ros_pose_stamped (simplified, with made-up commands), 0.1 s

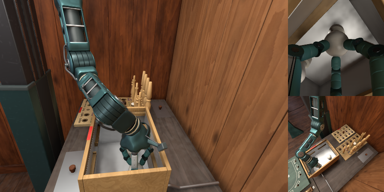R 327 -349 126, 7 -5 -100, -95 -32 -5, 29, tips 0 -22 152, 21 12 152, -19 11 152. Base. Camera 260 -695 557, 19 88 -44, 98 -17 8
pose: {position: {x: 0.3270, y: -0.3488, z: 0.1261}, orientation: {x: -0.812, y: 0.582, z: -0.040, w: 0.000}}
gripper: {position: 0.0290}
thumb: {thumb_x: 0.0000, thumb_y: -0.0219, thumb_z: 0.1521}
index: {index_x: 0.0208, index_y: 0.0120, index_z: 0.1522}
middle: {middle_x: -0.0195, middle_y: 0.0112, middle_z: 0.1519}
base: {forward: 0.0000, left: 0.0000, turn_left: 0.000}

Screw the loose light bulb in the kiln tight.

pose: {position: {x: 0.3264, y: -0.3502, z: 0.1240}, orientation: {x: -0.650, y: 0.759, z: -0.044, w: 0.009}}
gripper: {position: 0.0134}
thumb: {thumb_x: 0.0000, thumb_y: -0.0189, thumb_z: 0.1501}
index: {index_x: 0.0188, index_y: 0.0100, index_z: 0.1512}
middle: {middle_x: -0.0155, middle_y: 0.0062, middle_z: 0.1499}
base: {forward: -0.0001, left: 0.0000, turn_left: 0.000}
